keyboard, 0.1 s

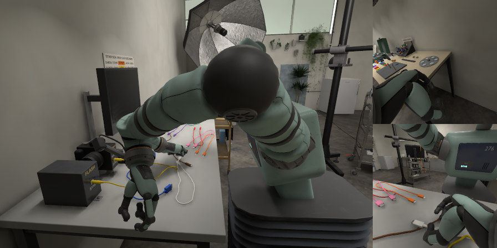R -48 380 835, 10 74 66, 99 0 -16, 14, tips 14 20 91, 14 58 92, 5 36 62. L -110 282 305, -32 87 -38, -76 0 65, 13, tips 14 -22 90, 14 -57 92, 5 -37 62. Base. Camera 423, -1 27 96, 100 2 0

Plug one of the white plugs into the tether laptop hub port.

R> d1 f8 w9
